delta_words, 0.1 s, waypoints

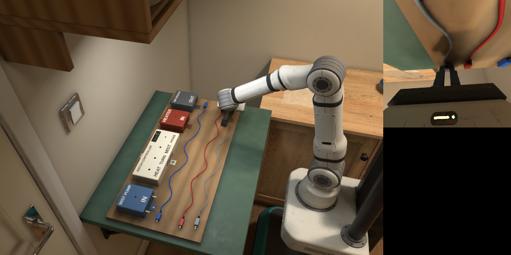R 160 962 1101, 21 74 64, -96 2 30, 12. Camera 990, -2 70 71, 100 3 0

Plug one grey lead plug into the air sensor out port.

R left 1 up 15 tipaway 0 close 12
